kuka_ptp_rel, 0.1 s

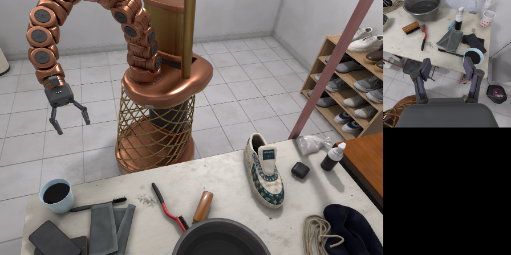R joints -7 6 20 25 25 14 86, 620 142 234, 39 74 -54, 89 -46 1, 72. Torso joints 459. Camera 958 691 838, -63 -28 -72, -47 88 7

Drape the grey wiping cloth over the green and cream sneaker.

PTP_REL {A1 -2.71, A2 0.27, A3 0.40, A4 0.32, A5 1.14, A6 -1.70, A7 -0.09}
GRIP(65.2)
